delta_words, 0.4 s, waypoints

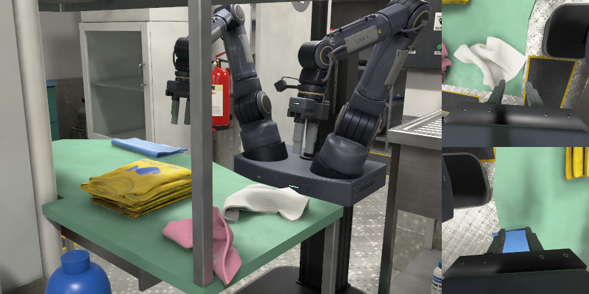R -126 284 1403, -12 98 -13, -68 -18 -71, 43. L 199 285 1064, -12 98 -12, 68 17 71, 43. Base. Camera 1267, 0 26 97, 100 0 0

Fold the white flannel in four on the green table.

R right 61 down 7 near 56 tipaway 1 cw 5 tipright 1 L left 6 down 5 near 43 cw 17 tipright 1 B500500500
